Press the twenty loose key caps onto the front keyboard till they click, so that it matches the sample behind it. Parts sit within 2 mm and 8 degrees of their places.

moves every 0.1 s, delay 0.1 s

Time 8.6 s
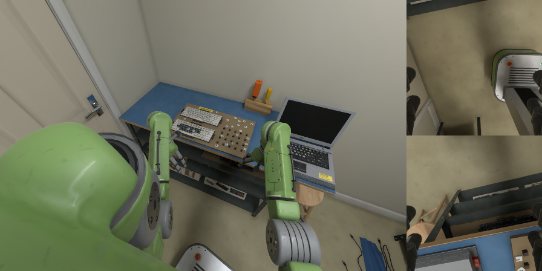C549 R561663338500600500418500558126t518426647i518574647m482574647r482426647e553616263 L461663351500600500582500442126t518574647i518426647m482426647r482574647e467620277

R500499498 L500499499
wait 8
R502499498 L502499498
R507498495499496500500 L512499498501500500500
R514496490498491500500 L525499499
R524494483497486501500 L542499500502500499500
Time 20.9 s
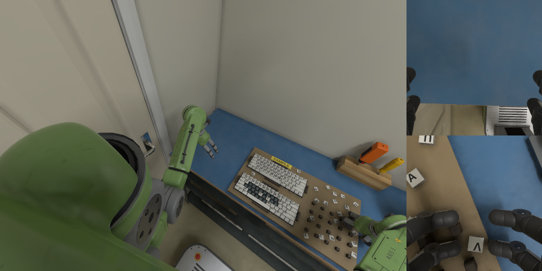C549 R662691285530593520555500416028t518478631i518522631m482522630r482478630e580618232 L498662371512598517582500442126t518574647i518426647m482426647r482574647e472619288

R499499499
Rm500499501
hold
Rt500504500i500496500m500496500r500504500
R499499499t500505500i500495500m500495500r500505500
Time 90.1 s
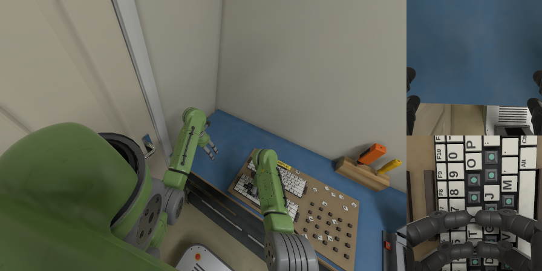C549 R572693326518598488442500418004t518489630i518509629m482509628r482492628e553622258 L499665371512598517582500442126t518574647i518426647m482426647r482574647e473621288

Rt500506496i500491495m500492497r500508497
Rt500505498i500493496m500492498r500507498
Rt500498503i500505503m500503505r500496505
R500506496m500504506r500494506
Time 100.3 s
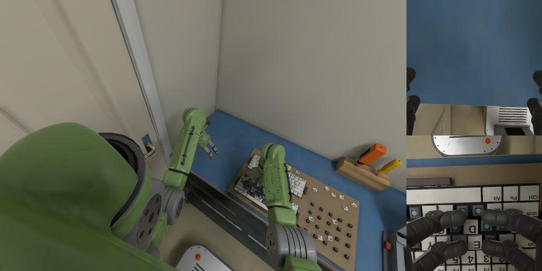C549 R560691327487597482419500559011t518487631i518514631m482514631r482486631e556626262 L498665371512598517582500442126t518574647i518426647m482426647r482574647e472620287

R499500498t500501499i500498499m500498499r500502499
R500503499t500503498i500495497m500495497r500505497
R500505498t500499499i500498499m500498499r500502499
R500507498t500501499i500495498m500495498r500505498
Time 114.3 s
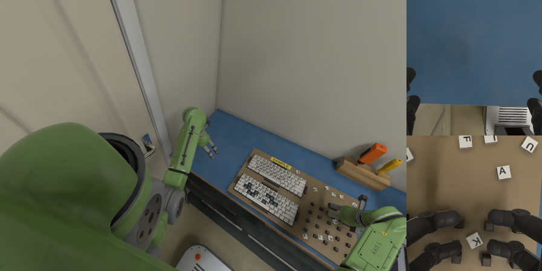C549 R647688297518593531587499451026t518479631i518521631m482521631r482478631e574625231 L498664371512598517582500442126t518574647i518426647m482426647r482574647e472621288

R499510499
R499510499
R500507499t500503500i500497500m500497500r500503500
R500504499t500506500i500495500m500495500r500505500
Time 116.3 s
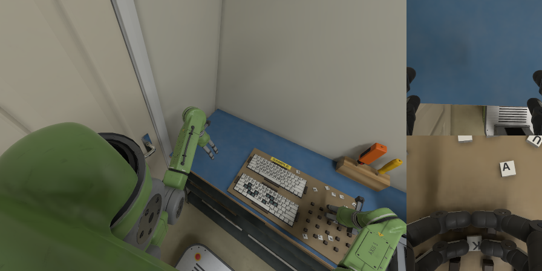C549 R647692297518593531587499451000t518491628i518504627m482514631r482486631e574626231 L498664371512598517582500442126t518574647i518426647m482426647r482574647e472621288

R499490499t500502498i500497497m500490494r500510494
Rt500504497i500494496m500488493r500512493
R500498499
hold
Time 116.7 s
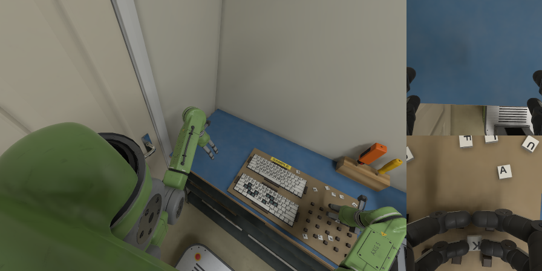C549 R647688297518593531587499451000t518490628i518505627m482514631r482486631e574625231 L498664371512598517582500442126t518574647i518426647m482426647r482574647e472621288

Rt500498501i500503502m500493497r500506497
R498499500501501500500t500497502i500505503m500495498r500504498
R494494501501508500500
R489490502500517500500t500501500i500499499m500492496r500508496
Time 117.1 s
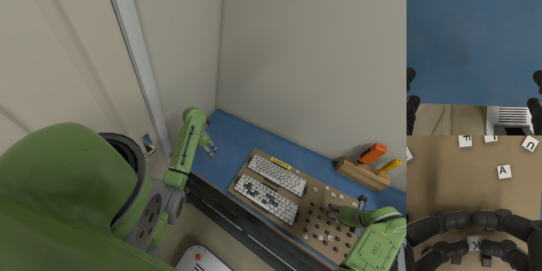C549 R647688297518593531587500450000t518489629i518506628m482514631r482486631e574625231 L498664371512598517582500442126t518574647i518426647m482426647r482574647e472621288

R483489503500529500500t500504497i500494496m500488493r500512493
R477491504500539500500
R473493504500544500500t500502498
R472495504500545500500t500500501i500499500m500490495r500509495
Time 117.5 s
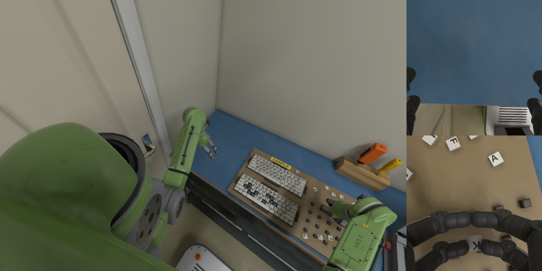C549 R642685298527593524566500425000t518491628i518504627m482514631r482486631e567627231 L498664371512598517582500442126t518574647i518426647m482426647r482574647e472621288

R472497504500544500500t500497502i500505503m500495498r500504498
R472497503499544501500t500497502
R470498503499545501500t500499501i500502501m500494497r500506497
R469498503500545500500t500502499i500496498m500490495r500510495
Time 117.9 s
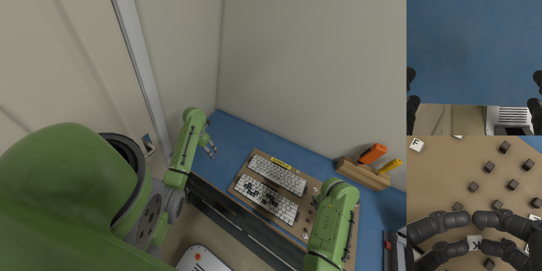C549 R629683300536593499498500400002t518489629i518507629m482513631r482486631e564626235 L498664371512598517582500442126t518574647i518426647m482426647r482574647e472621288

R467499503500544500500t500504497i500493496m500488493r500512493
R466500504500544501500
R466500505499544501500t500502499i500497498
R465500505499545501500t500498502i500503502m500494497r500506497
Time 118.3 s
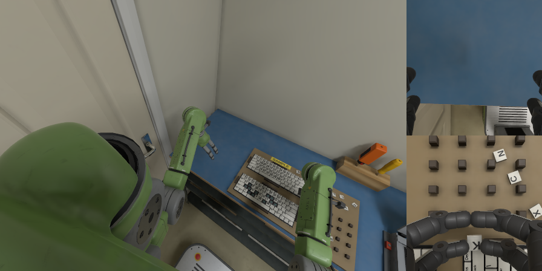C549 R615683301529593478436501423000t518491628i518504627m482514631r482486631e564624244 L498664371512598517582500442126t518574647i518426647m482426647r482574647e472621288

R465501506500545501500t500497502i500505503m500495498r500504498
R465502507500544502500
R464503508500544502500t500501499i500499499m500492495r500508496
R463504508501545501500t500504497i500494496m500488493r500512493e502500510
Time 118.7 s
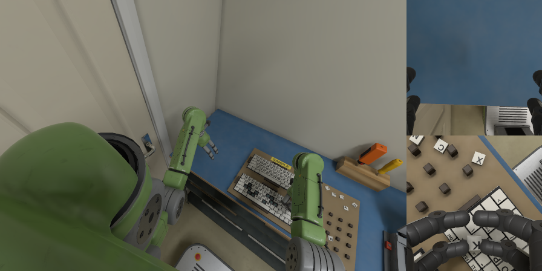C549 R601683303512593466404501471002t518489629i518507629m482514631r482486631e565621253 L498664371512598517582500442126t518574647i518426647m482426647r482574647e472621287

R464505509501545501500e501501506
R466507510500543501500t500503499e501503503
R473509509500534502500t500500501i500500501m500490495r500509495
R481509506501524502500t500497502i500505503m500495498r500504498
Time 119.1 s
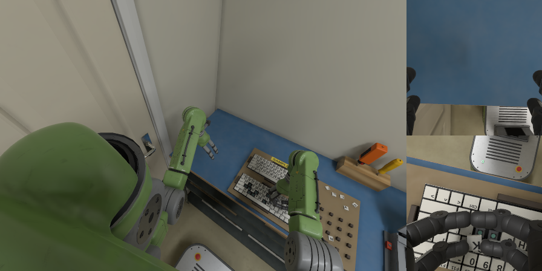C549 R583685307486593467410501543000t518491627i518504626m482513631r482486631e565621256 L498663371512598517582500442126t518574647i518426647m482426647r482574647e472621288

R490505503501513501500
Rt500499501i500502501m500494497r500506497
Rt500502499i500496498m500490495r500510495
Rt500504498i500493496m500488493r500512494
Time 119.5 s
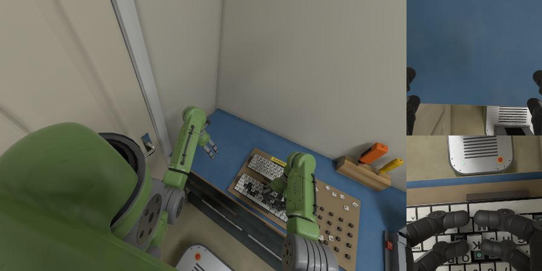C549 R577688310478593471422501562003t518488629i518508629m482513632r482486631e564625255 L498663371512598517582500442126t518574647i518426647m482426647r482574647e472621288

hold
Ri500497498
R500500498t500498501i500503502m500494497r500506497
Rt500497502i500505503m500495498r500504498
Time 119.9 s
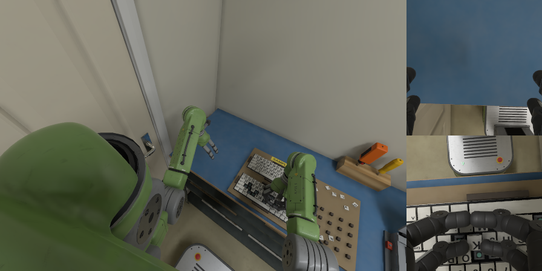C549 R578688310478593472422500562000t518491628i518504627m482514631r482486631e565625255 L498663371512598517582500442126t518574647i518426647m482426647r482574647e472621288

R501499498t500497501i500504502
Rt500501499i500499499m500492495r500508496
Rt500504497i500494496m500488493r500512493
hold
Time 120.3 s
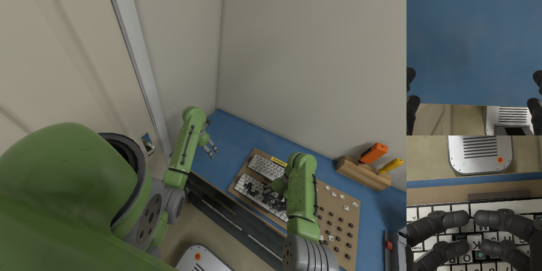C549 R578688309478593472422500562003t518488629i518507629m482514632r482486631e565625255 L498663371512598517582500442126t518574647i518426647m482426647r482574647e472621288

R499500499
R499502499t500501500i500499499m500489494r500511494
R500505499t500498502i500503502m500494497r500506497
R500505499t500497502i500505502m500495497r500505497
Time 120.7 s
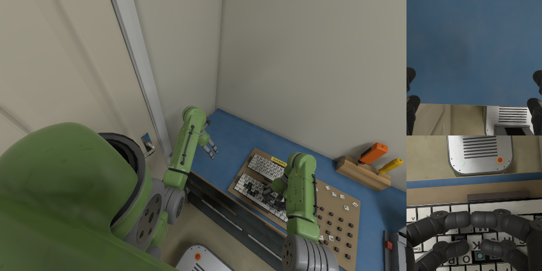C549 R578688309478593471422500562000t518491627i518504627m482513631r482486631e565625255 L498663371512598517582500442126t518574647i518426647m482426647r482574647e472621288

R500503499t500495502i500508503m500499498r500501498
Rt500495502i500510503m500502499r500498499
R500500499t500496501m500503499r500497499
Ri500505501m500503500r500497500
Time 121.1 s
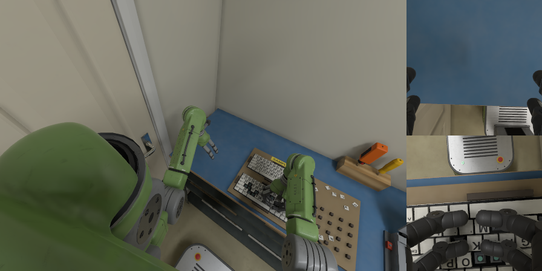C549 R578690309478593471422500562009t518486630i518511630m482514631r482486630e565626255 L498663371512598517582500442126t518574647i518426647m482426647r482574647e472621288

hold
R500498499t500499500
R500496499t500503500i500498500m500498500r500501500
R499496497t500506500i500495500m500495500r500505500
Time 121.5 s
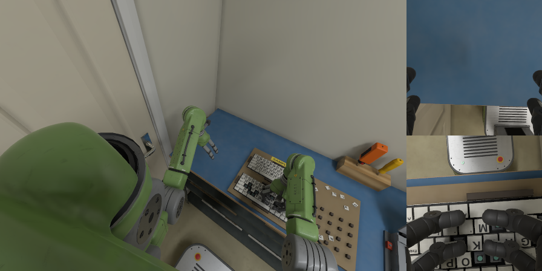C549 R578690309478593472422500562016t518484630i518516631m482517631r482483630e565626255 L498663371512598517582500442126t518574647i518426647m482426647r482574647e472621288

R497497496t500505500
R497499497t500503500i500496500m500495500r500505500
R499501498t500499499i500498499m500499499r500501499
R500504499t500502499i500495498m500496498r500504498
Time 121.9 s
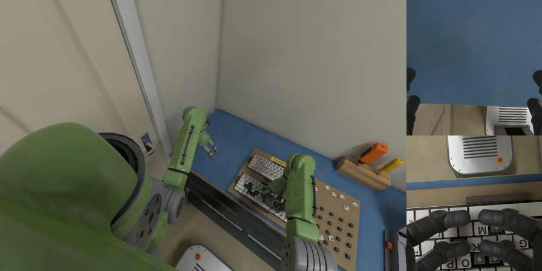C549 R577689309478593472422500562006t518489630i518511631m482512631r482488630e564626254 L498663371512598517582500442126t518574647i518426647m482426647r482574647e472621288

R500506499t500498500i500499500m500499500r500500501
R500507498t500501500i500497499m500496499r500503499
R500509497t500504498i500494497m500493498r500506498
R500509497t500506497i500491495m500491496r500509496
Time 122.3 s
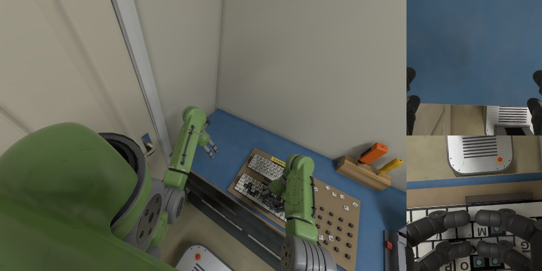C549 R577690309478593472422500562004t518489630i518509630m482509629r482490629e564626254 L498663371512598517582500442126t518574647i518426647m482426647r482574647e472621288

Rt500505497m500493498
Rt500498502i500505503m500505505r500497505
Rr500496505
Rm500506506r500495506
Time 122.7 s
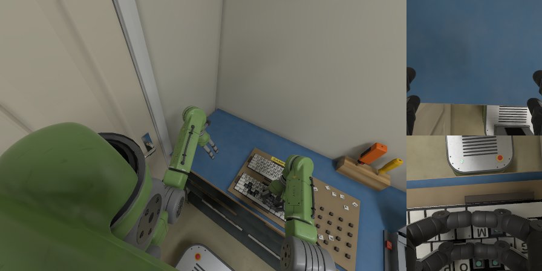C549 R577691310478594473422500562000t518492629i518505628m482506627r482493626e565627255 L499663371512598517582500442126t518574647i518426647m482426647r482574647e473621289

Rm500507507r500494507
Rm500508507r500493507
R500499497m500509507r500492508
R500490496t500498500i500502500m500511507r500490508
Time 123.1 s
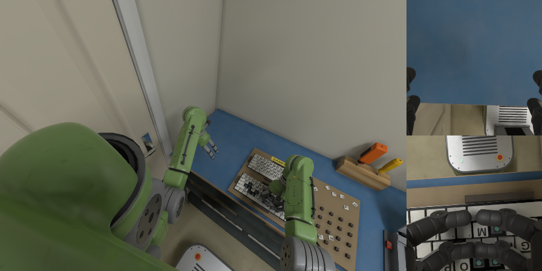C549 R578691310479594473422500562003t518490630i518510631m482506628r482493627e565627255 L499663371512598517582500442126t518574647i518426647m482426647r482574647e473621289

R504484491499499501500t500493500i500508500m500516505r500484505
R511482483501497500500t500489501i500511500m500512500r500487500
R519485472502494499500i500509500m500505497r500494497
R526489462503492498500t500496500m500499496r500500496
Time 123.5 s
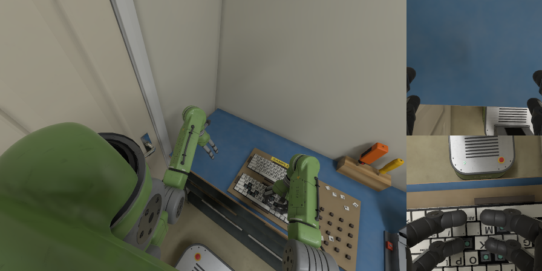C549 R579685305479594473420500560016t518484631i518516631m482521634r482479635e564625250 L498663371512598517582500442126t518574647i518426647m482426647r482574647e472621287

R530493457503491497500
R532497457503491497500
R532502458503491497500
R532507459503491498500
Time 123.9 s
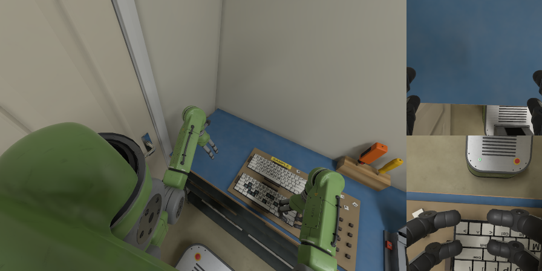C549 R590682291485596476414499552025t518480631i518521631m482521631r482479631e563625237 L498663371512598517582500442126t518574647i518426647m482426647r482574647e473621288

R526511466502492498500
R518513475502494498500
R510510485
R503504494500499499500
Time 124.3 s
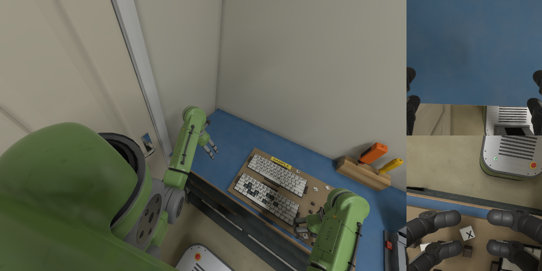C549 R603687275490597479408499540025t518480631i518521631m482521630r482479631e561628228 L498663371512598517582500442126t518574647i518426647m482426647r482574647e472621288

hold
hold
R500505500
R500510500
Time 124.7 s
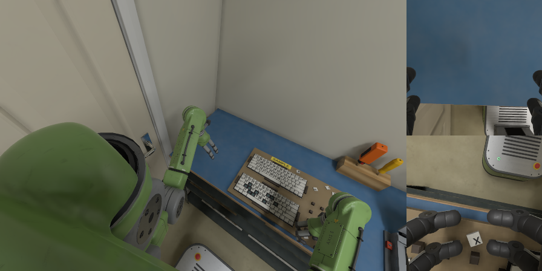C549 R604688274491597479408500539025t518480631i518521631m482521630r482479631e561629227 L498663371512598517582500442126t518574647i518426647m482426647r482574647e472621288

R500511499
R499508499t500504500i500497500m500497500r500503500
R499504499t500506500i500495500m500495500r500505500
R500501499i500495500r500505500
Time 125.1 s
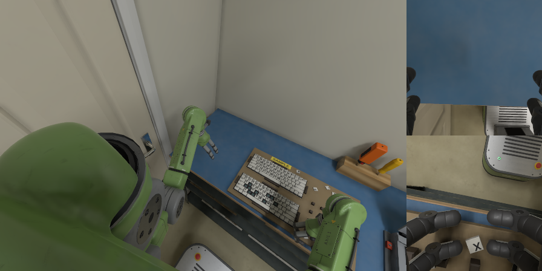C549 R604692274491597479408500539024t518480631i518520631m482520630r482479631e561631227 L498663371512598517582500442126t518574647i518426647m482426647r482574647e472621288

Rt500503500i500495500m500495500r500505500
Rt500502500i500495500m500495500r500505500
R499500499t500502500i500495500m500495500r500505500
Rt500503500i500495500m500495500r500505500
